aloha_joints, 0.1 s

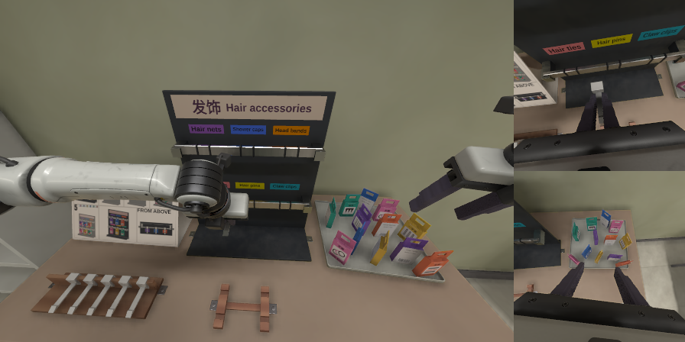R joints 112 78 -86 122 -93 96 -124, 434 -373 321, 40 -10 -91, -23 -97 0, 73. L joints 96 33 -95 119 -116 85 88, 488 96 203, 49 0 -87, -1 -100 -1, 13. Torso joints 357. Base. Head 2 33. Camera 159 3 586, 84 3 -55, 4 -100 0
[1.674, 0.576, -1.656, 2.080, -2.022, 1.478, 1.530, 0.10, 1.950, 1.365, -1.494, 2.131, -1.622, 1.682, -2.170, 0.57, 0.357, 0.000, 0.000, 0.000, 0.038, 0.577]

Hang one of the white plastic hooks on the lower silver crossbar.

[1.686, 0.368, -1.643, 1.910, -1.999, 1.491, 1.559, 0.05, 1.952, 1.365, -1.492, 2.128, -1.618, 1.684, -2.173, 0.57, 0.356, 0.000, 0.000, 0.000, 0.038, 0.577]
